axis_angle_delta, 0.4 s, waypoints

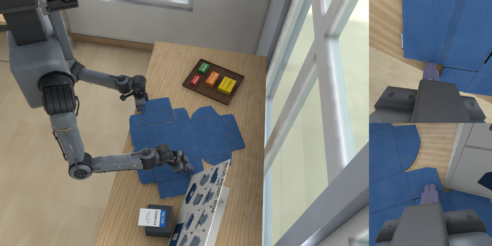R 520 -411 801, 60 -16 -78, -24 -97 0, 0. L 379 24 793, -5 1 -100, -12 -99 0, 0. Base. Camera 171 -1126 2324, 22 53 -82, 94 -33 4

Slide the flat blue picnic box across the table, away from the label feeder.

right position: -1.0 0.7 -1.7; rotation: 0.24 0.97 0.09 2.6; gripper: 0.5
left position: 0.3 0.2 0.0; rotation: -0.14 -0.98 -0.14 0.9; gripper: 0.0
